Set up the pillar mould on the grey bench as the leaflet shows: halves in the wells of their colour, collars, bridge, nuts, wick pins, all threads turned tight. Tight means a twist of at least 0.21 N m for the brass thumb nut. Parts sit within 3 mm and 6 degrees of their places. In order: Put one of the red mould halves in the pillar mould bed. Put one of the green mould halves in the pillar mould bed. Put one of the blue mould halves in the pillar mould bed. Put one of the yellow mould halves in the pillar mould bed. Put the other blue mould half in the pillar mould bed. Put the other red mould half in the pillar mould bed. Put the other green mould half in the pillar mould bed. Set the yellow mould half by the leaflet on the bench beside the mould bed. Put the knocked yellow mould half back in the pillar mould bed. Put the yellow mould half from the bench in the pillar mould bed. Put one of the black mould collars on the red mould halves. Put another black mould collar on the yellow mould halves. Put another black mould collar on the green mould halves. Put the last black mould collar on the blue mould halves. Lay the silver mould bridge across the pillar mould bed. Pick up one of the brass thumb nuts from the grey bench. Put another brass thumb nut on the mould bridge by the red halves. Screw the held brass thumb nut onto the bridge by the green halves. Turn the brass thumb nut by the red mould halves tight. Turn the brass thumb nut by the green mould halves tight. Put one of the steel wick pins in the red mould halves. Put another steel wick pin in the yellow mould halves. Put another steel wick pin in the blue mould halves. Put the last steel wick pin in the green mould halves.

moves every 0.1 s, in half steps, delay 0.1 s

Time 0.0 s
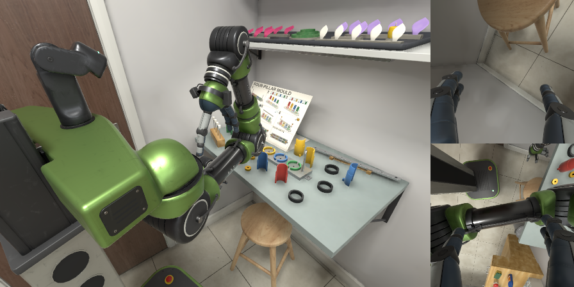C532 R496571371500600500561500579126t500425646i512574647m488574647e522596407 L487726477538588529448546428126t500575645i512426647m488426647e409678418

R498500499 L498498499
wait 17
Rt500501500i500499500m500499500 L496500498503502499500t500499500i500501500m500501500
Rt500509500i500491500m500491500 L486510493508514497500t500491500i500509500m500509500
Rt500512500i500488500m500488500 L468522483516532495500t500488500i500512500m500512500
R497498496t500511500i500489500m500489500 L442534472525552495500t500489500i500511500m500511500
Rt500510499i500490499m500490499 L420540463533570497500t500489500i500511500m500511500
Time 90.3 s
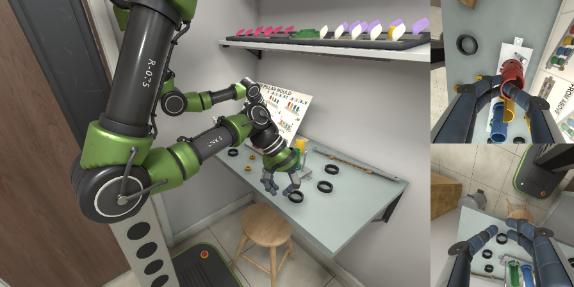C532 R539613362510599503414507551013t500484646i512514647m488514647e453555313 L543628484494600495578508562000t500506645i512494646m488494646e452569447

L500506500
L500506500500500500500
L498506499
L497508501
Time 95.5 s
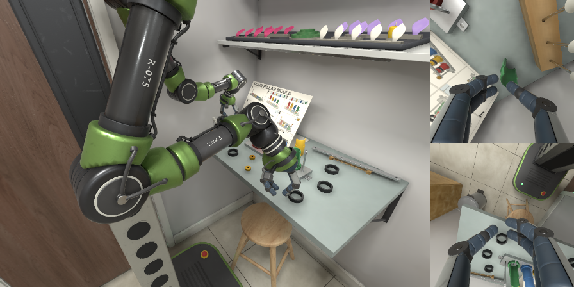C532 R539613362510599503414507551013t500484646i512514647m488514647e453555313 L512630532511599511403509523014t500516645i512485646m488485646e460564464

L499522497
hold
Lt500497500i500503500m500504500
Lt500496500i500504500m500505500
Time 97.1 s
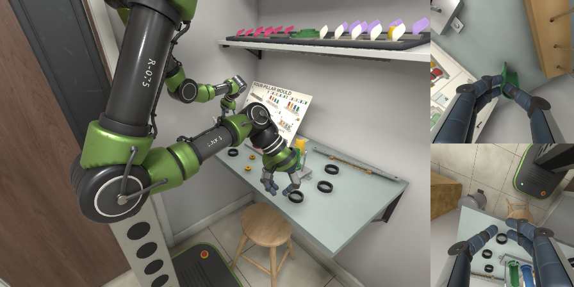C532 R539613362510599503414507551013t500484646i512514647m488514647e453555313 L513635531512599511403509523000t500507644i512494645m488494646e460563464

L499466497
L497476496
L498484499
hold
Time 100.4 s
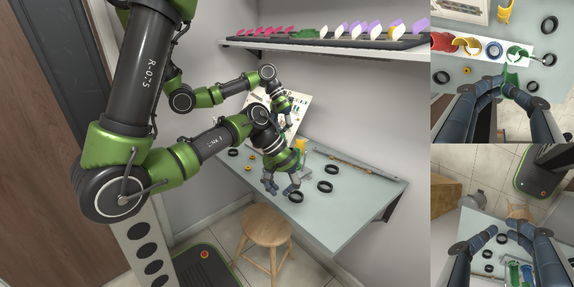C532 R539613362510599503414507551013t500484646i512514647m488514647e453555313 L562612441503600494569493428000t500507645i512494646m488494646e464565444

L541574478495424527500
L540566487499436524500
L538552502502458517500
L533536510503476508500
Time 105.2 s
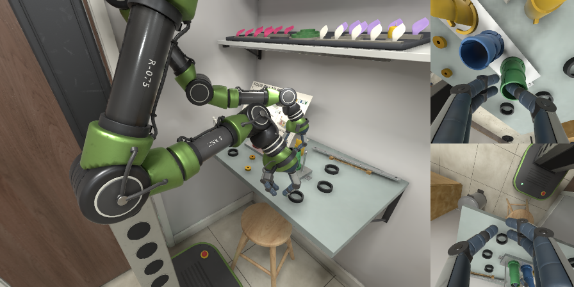C532 R539613361510599503414507551013t500484646i512514647m488514647e453555313 L574632440487598488595509471012t500515645i512487646m488486647e480558444

L491444504502510496500i500499500
L478430511504532493500i500499500
L461430523510556485500
L448434530517580480500
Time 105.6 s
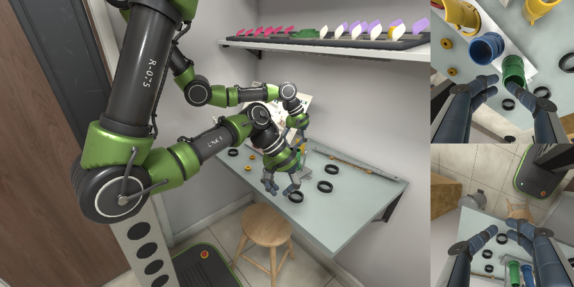C532 R539614362510599503414507551013t500484646i512514647m488514647e453555313 L573625440488599490594508466013t500515645i512486646m488486647e477560444

L437442535525596474500
L431448536531606471500
L429452537535610471500
L428454535538610470500
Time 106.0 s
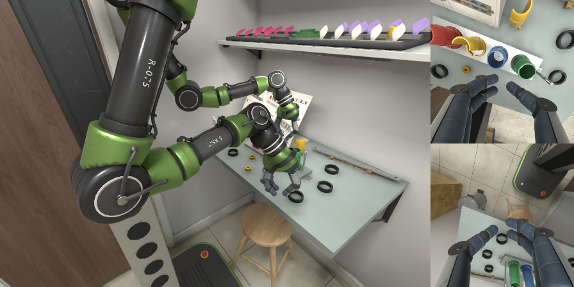C532 R539613362510599503414507551013t500484646i512514647m488514647e453555313 L563615447503600507563504422013t500516645i512485646m488486647e463566444

L428456535542608472500
L427458532548606473500
L427458527556602475500
L430460522566598478500
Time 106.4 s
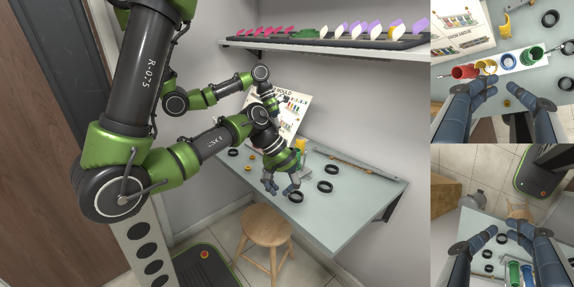C532 R539614362510599503414507551013t500484646i512514647m488514647e453555313 L554608452525595521518516403013t500516645i512485646m488486647e453568443

L434462515575590481500
L435462511583584484500
L442464508584576485500
L446466508582570486500
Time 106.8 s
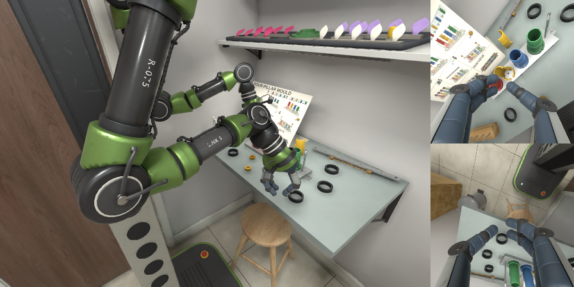C532 R539613362510599503414507551013t500484646i512514647m488514647e453555313 L543601456553576537470558424013t500516645i512485646m488486647e433571440

L456472506570558487500
L463478506557546491500
L476484503539532494500
hold
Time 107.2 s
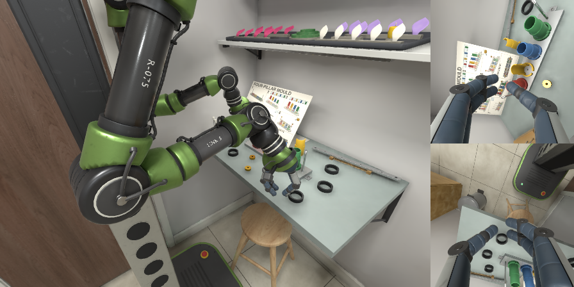C532 R539613362510599503414507551013t500484646i512514647m488514647e453555313 L536596457571557542456582462013t500516645i512485646m488486647e420570440

hold
hold
hold
hold
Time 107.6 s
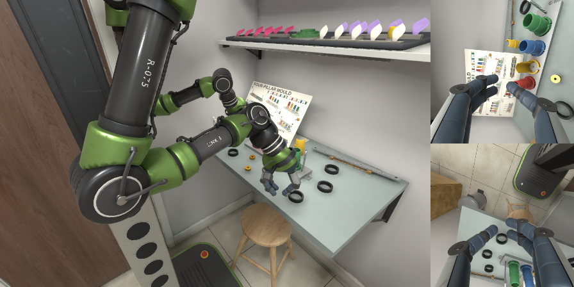C532 R539613362510599503414507551013t500484646i512514647m488514647e453555313 L535596457573553542455585470013t500516645i512485646m488486647e418570440

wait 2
R498506499e499506502 L497506501e498506499
R500516500e499518502 L499516502e498516499
R500530500e499532502 L499532502e498532499
R500544500e500544500 L500546500e500544500
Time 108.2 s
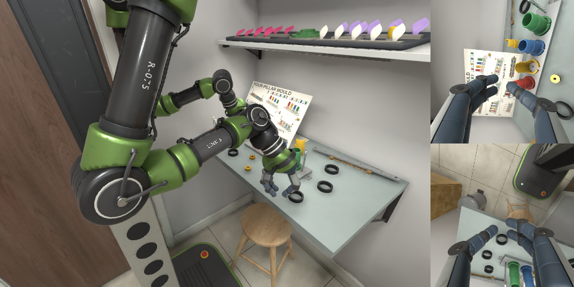C532 R539616361510599503414507551013t500484646i512514647m488514647e453557313 L535598457573553542456585470013t500516645i512485646m488486647e418572440

R500558500e500552500 L500558500e497552501
R498566499e500556500 L498564499e497554501
R498564499e500556500 L498562499e497556501
R497558501e500556500 L498558499e497556501
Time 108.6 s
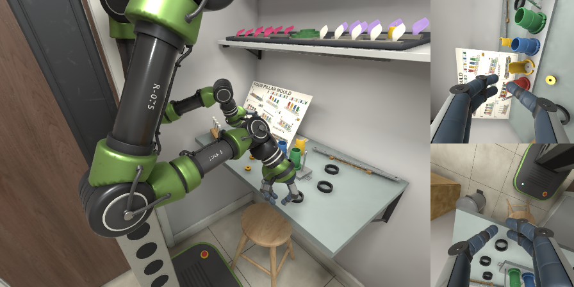C532 R539624361510599503414507551013t500484646i512514647m488514647e453563313 L535606457573553542455584470013t500516645i512485646m488486647e418578440

R499556502e500556500 L500556500e500556500
R499556502e500556500 L500556500e500556500
R500556500e499556502 L500556500e500556500
R500554500e499556502 L500554500e500556500
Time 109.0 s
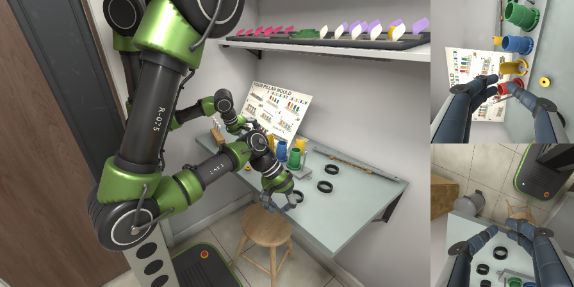C532 R539635362510599503414507551013t500484646i512514647m488514647e453575313 L535617457573553542456585470013t500516645i512485646m488486647e418589440

R500554500e499556502 L498554499e500556500
R500554500e500556500 L498554499e500556500
R498554499e500556500 L497554501e500556500
R498554499e500556500 L499554502e500556500
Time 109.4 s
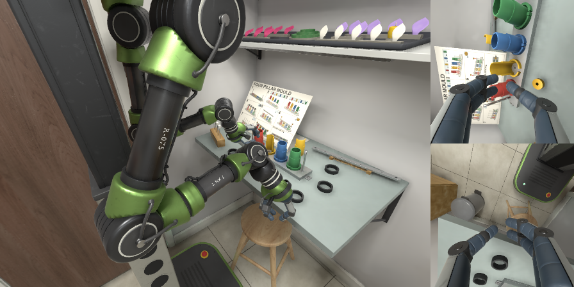C532 R539642362510599503414507551013t500484646i512514647m488514647e453581313 L535625457573553542456584470013t500516645i512485646m488486647e418596440

R498554499e500556500 L499554502e500556500
R499556502e500556500 L500556500e500556500
R499554502e500556500 L500554500e500556500
R500548500e500556500 L498548499e500556500
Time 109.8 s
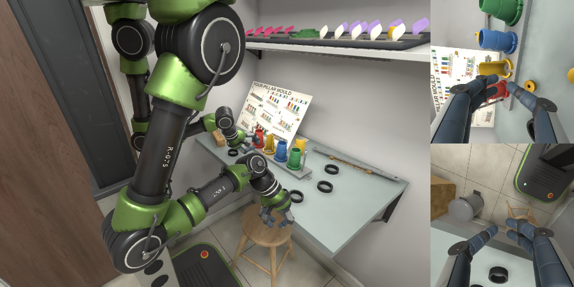C532 R539651361510599503414507551013t500484646i512514647m488514647e453590313 L535633457573553542456585470013t500516645i512485646m488486647e418604440

R500538500e500552500 L498538499e502554501
R498524499e499538502 L498524499e502538501
L500512500
hold
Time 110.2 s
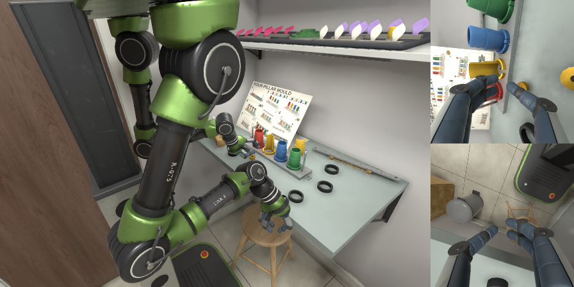C532 R539657362510599503414507551013t500484646i512514647m488514647e453599313 L535639457573553542456585470013t500516645i512485646m488486647e418614440

hold
R500502500 L502500501500502500500
L518484505499514502500
L542464511499528506500
L570440516500544509500
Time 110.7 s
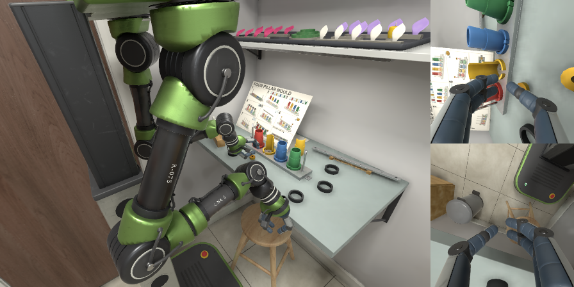C532 R539657361510599503414507551013t500484646i512514647m488514647e453599313 L537638457575554539454584472013t500516645i512485646m488486647e421614439

L594424522503556511500
L615414526516566513500
L628416526528572515500
L638434525545578521500
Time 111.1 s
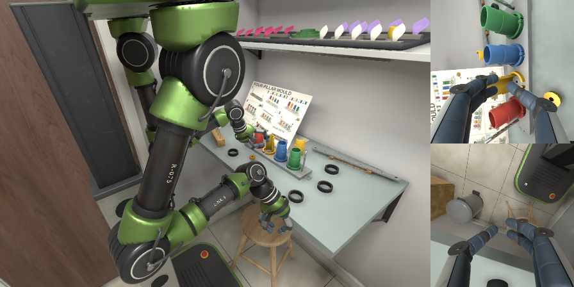C532 R539657361510599503414507551013t500484646i512514647m488514647e453599313 L550629460580557520444582487013t500516645i512485646m488486647e436615440

L637458522558582528500
L628482519560588536500
L612498515555592547500
L592506514546596554500
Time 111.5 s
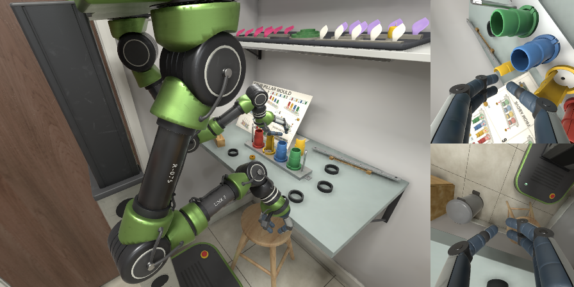C532 R539658362510599503414507551013t500484646i512514647m488514647e453599313 L574621463574567499439567542013t500516645i512485646m488486647e470607445

L578510511540596562500
L564510511536596564500
L556508509534594565500
L548506507531590561500
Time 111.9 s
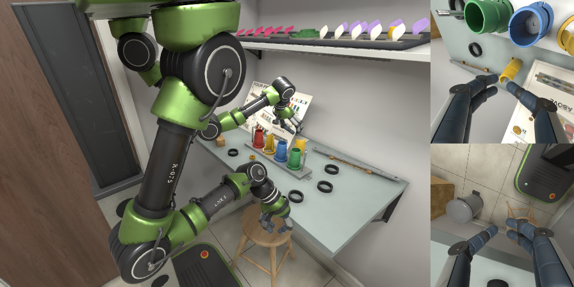C532 R539658362510599503414507551013t500484646i512514647m488514647e453599313 L586623465548587486452539579013t500516645i512485646m488486647e487598447

L539506502529582558500
L529508501523566546500
L520508501518550534500
L509504500510532519500
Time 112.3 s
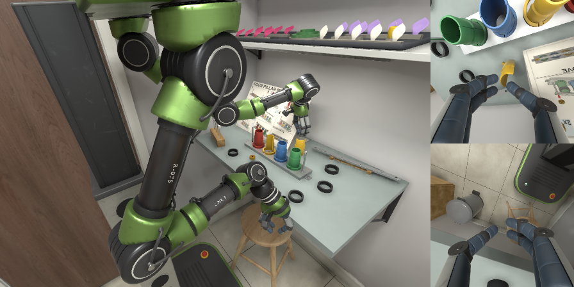C532 R539658361510599503414507551013t500484646i512514647m488514647e453599313 L592625466510599487486515598013t500516645i512485646m488486647e504582447

hold
hold
L497500501
L497500501500500500500
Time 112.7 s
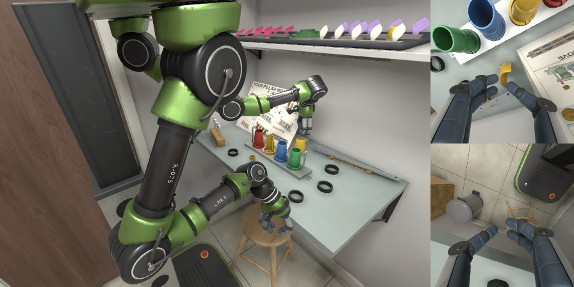C532 R539658361510599503414507551013t500484646i512514647m488514647e453599313 L594626466500600491498509600013t500516645i512485646m488486647e508578446

hold
hold
hold
L499518493
L502538488
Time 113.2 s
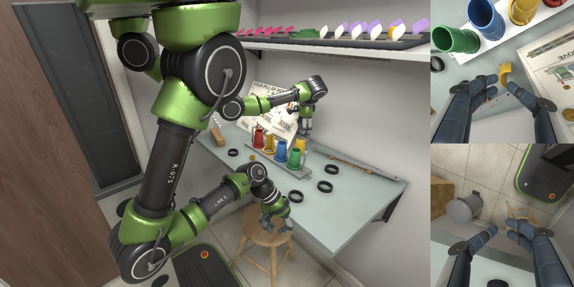C532 R539658361510599503414507551013t500484646i512514647m488514647e453599313 L594626466500600491498509600013t500516645i512485646m488486647e508577446

L502554488
L502554492
L499538497
L498520499
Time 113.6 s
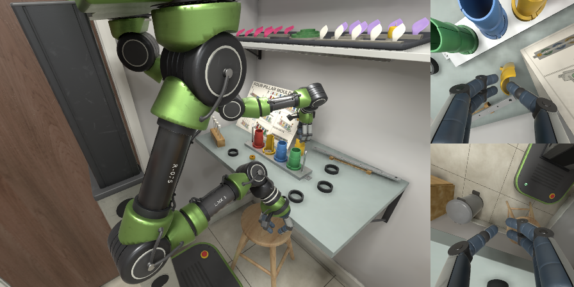C532 R539658361510599503414507551013t500484646i512514647m488514647e453599313 L594635464500600491498509600013t500516645i512485646m488486647e508577445

hold
Lt500497500i500504500m500505500
L496500500t500496500
Li500505500m500505500
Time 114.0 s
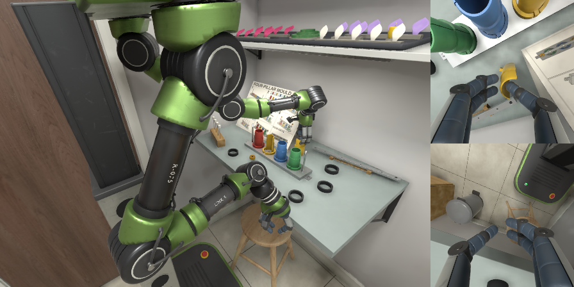C532 R539658361510599503414507551013t500484646i512514647m488514647e453599313 L594636464500600491498509600009t500514645i512487646m488488647e508577445

Lt500496501i500505500m500506500
Lt500496500i500505500m500506500
Lt500496500i500505500
L497496501t500495500i500505500
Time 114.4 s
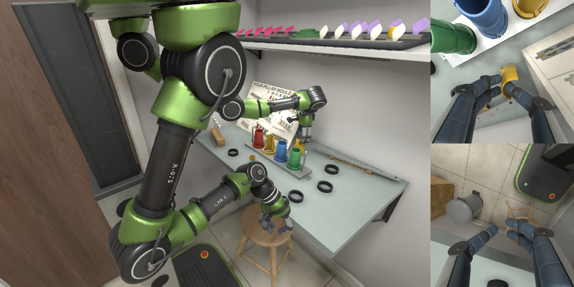C532 R539658361510599503414507551013t500484646i512514647m488514647e453599313 L594636464500600491498509600000t500510646i512492647m488493647e508577445

L497484501t500496498i500503499m500504498
L497470501t500491496i500505497m500507496
L497462501t500488493i500508495m500510494
L497464501
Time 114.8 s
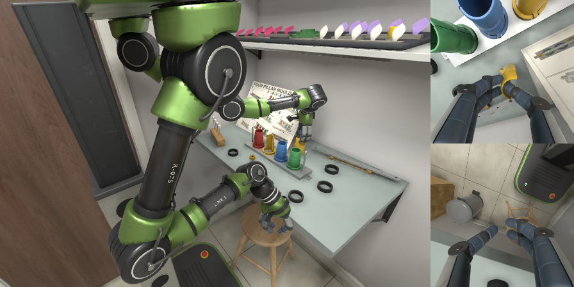C532 R539658361510599503414507551013t500484646i512514647m488514647e453599313 L594633464500600491498509600000t500508645i512494646m488495647e508577445

L497474501i500508496m500511495
Lt500489495m500511496
Li500508497
hold
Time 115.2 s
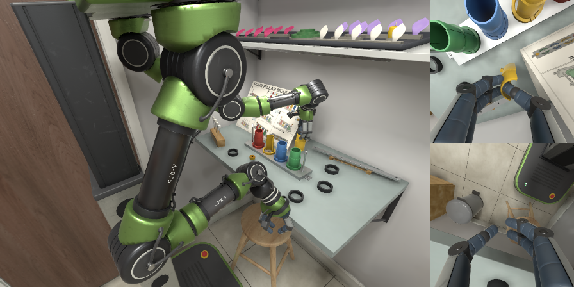C532 R539658361510599503414507551013t500484646i512514647m488514647e453599313 L594630464500600491498509600000t500507644i512494646m488495647e508577445

hold
L495474502503508495500
L491452504506520488500
L485436508512538477500
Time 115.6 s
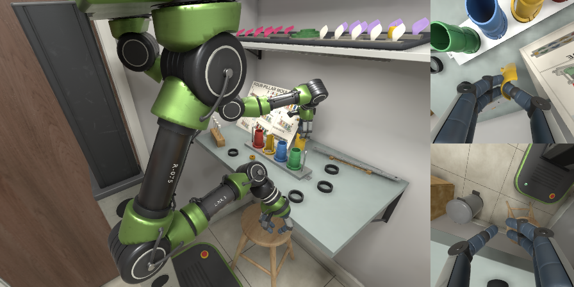C532 R539658361510599503414507551013t500484646i512514647m488514647e453599313 L594628464501600491500509600000t500507644i512495646m488495647e508578445

L474430511518556466500
L460434511524568458500
L444438512527576458500
L413456511526576468500
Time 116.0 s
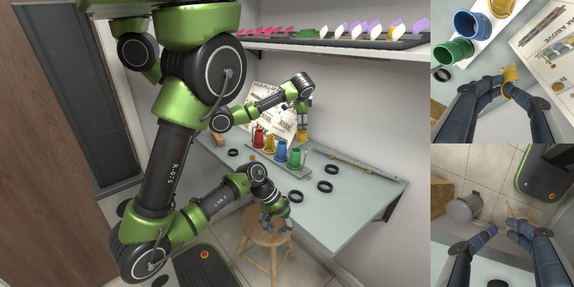C532 R539658361510599503414507551013t500484646i512514647m488514647e452599313 L590616466520598499535494593000t500507644i512495646m488495647e492594444

L383474509523570487500
L359498498510554514500
L349516487498536542500
L349530478486524561500
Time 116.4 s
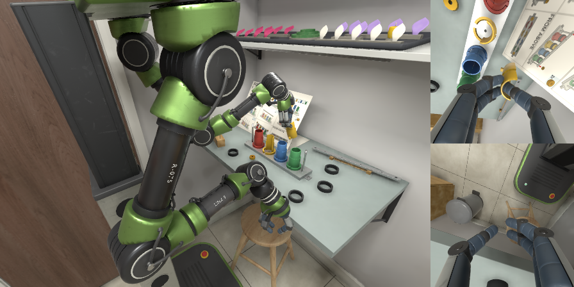C532 R539658362510599503414507551013t500484646i512514647m488514647e453599313 L570614466519598499563488576000t500507644i512495646m488495647e475605444

L361542477482518565500
L392552491487520547500
L431558507495524522500
L471558521501520507500t500491497i500509496m500512494
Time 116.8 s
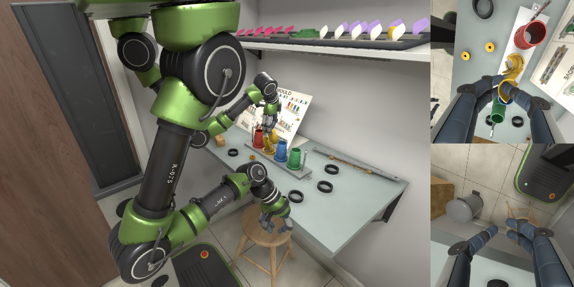C532 R539658361510599503414507551013t500484646i512514647m488514647e453599313 L552621464492599493572510569000t500504643i512492647m488493647e470607445

L500550527502514501500t500494498i500513494m500514493
L511536522500506500500
hold
hold
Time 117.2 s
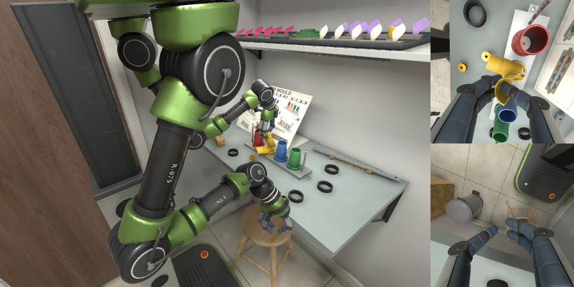C532 R539658362510599503414507551013t500484646i512514647m488514647e453599313 L552627467492599494576510564000t500505643i512493647m488493647e467608446

hold
hold
hold
hold
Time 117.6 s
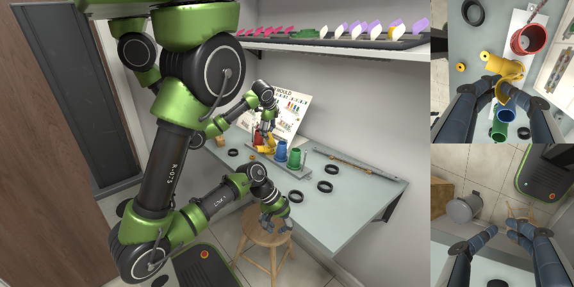C532 R539658361510599503414507551013t500484646i512514647m488514647e453599313 L552627467492599494576510564000t500505643i512493647m488493647e467608446

L496486498
L493470496
L490456497501500498500
L490448502503498495500
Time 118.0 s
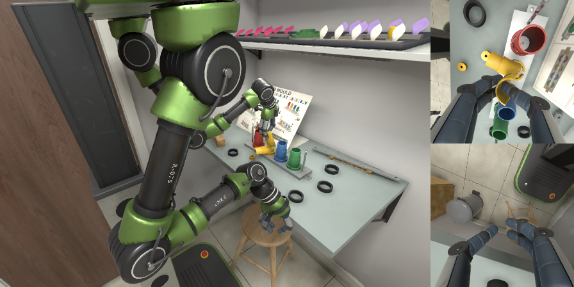C532 R539658362510599503414507551013t500484646i512514647m488514647e453599313 L552625467492599494576510564000t500505644i512493647m488493647e468608446

L493440521505494487500
L497432544508488477500t500494498m500515492
L497430580514480469500
L493434609518472466500
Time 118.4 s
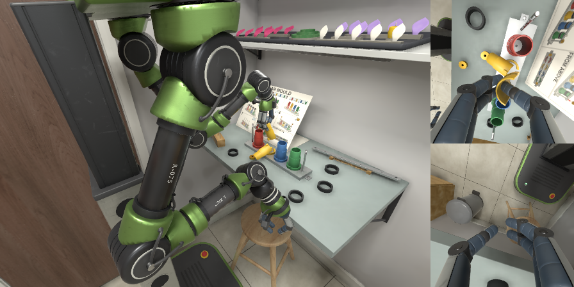C532 R539658361510599503414507551013t500484646i512514647m488514647e453599313 L552614473503600497573500569000t500505644i512493647m488494647e468608447

L480456634522464475500
L465482644522460489500
L447518640513458509500
L431548629500460527500
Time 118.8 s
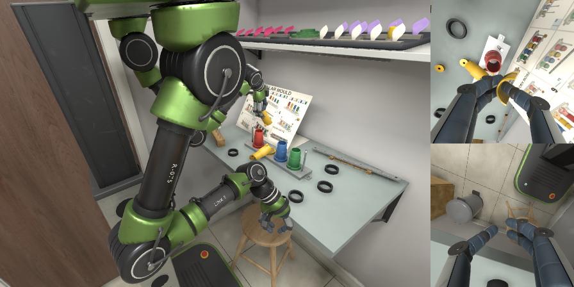C532 R539658362510599503414507551013t500484646i512514647m488514647e453599313 L549609492512599508559486580000t500506644i512494647m488494647e467608451

L415574607482464543500
L402588584467468555500
L401590561459474557500
L403586544455478556500
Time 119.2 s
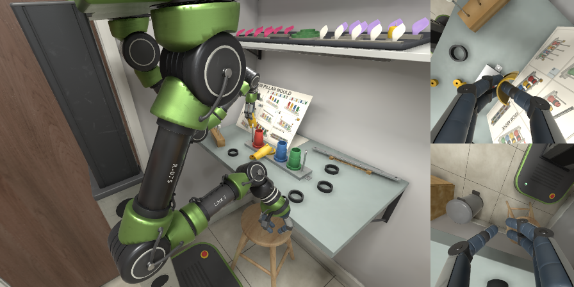C532 R539658362510599503414507551013t500484646i512514647m488514647e453599313 L533623510484599495541512590000t500506644i512494647m488494647e468606459

L419570530462482548500
L438552519470486536500
L463530510482492522500
L480514503
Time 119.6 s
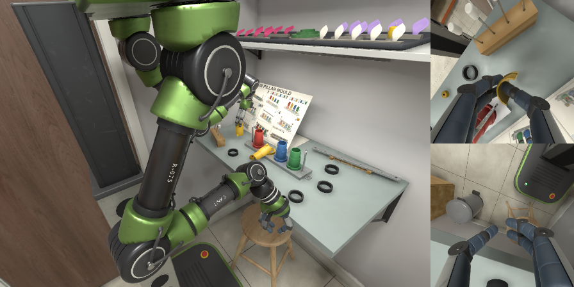C532 R539658362510599503414507551013t500484646i512514647m488514647e453599313 L522632514464590475528536589000t500506644i512494647m488494647e470604465

hold
Lt500495498i500512493
L498500499500500500500
hold
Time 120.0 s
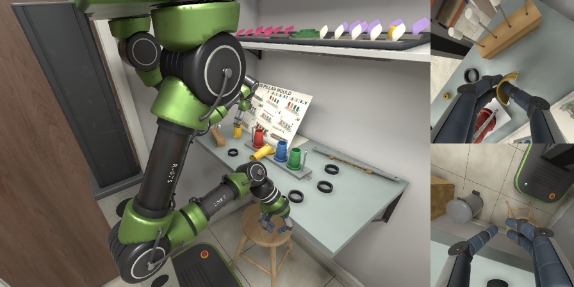C532 R539658362510599503414507551013t500484646i512514647m488514647e453599313 L521633513462589473527538588000t500506644i512494646m488494647e470603466

hold
Lt500493498i500510495
L498498499
hold
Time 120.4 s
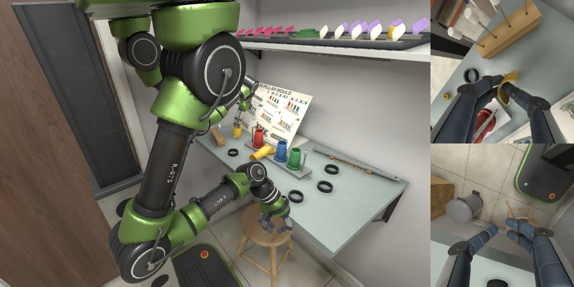C532 R539658362510599503414507551013t500484646i512514647m488514647e453599313 L521633514462589473527538588000t500507644i512495646m488494647e470603466

hold
L496500498505500496500
L495504497510500489500
L492506494513500484500
